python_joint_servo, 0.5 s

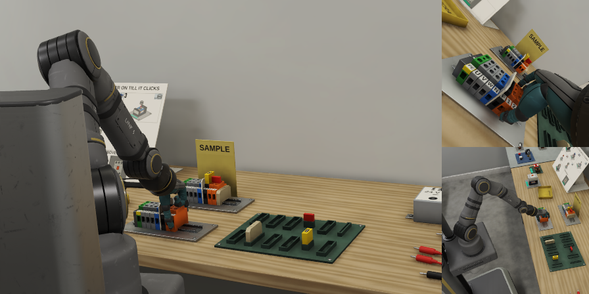R joints -31 37 -26 113 27 -12 2, 570 37 37, 20 -2 -98, 95 -24 20, 39, tips 10 4 104, 11 73 105, 5 38 53. Torso joints 500. Base. Camera -842 -444 555, 94 25 -24, 24 -97 -7
arm.servo_j([-0.549, 0.641, -0.459, 1.971, 0.477, -0.211, 0.035])
arm.gripper.move(0.039)
arm.move_thumb(0.010, 0.004, 0.104)
arm.move_index(0.011, 0.073, 0.105)
arm.move_middle(0.005, 0.038, 0.053)
torso.move(0.500)
base.move(0.000, 0.000, 0.000)

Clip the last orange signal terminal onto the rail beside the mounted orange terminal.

arm.servo_j([-0.422, 0.577, -0.387, 2.027, 0.362, -0.246, 0.050])
arm.gripper.move(0.054)
arm.move_thumb(0.012, -0.005, 0.104)
arm.move_index(0.012, 0.083, 0.105)
arm.move_middle(0.005, 0.037, 0.059)
